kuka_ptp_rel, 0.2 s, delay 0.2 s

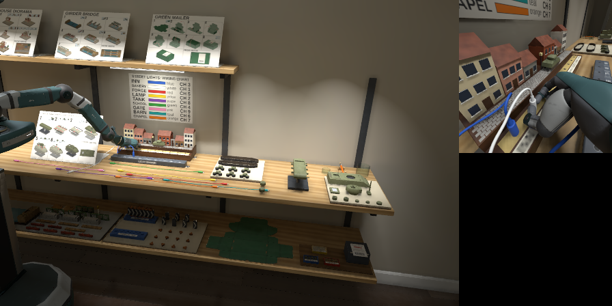R joints -57 79 67 -22 57, 448 654 42, -16 68 -72, 97 25 2, 2, tips 21 34 107, 19 56 107, 6 45 63. Torso joints 787. Base. Camera 1345 -1373 822, -12 93 -35, 99 15 4

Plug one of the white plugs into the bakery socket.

GRIP(7.3)
SET_thumb({thumb_x 0.6, thumb_y -6.9, thumb_z 0.9})
SET_index({index_x -0.4, index_y 6.2, index_z 0.6})
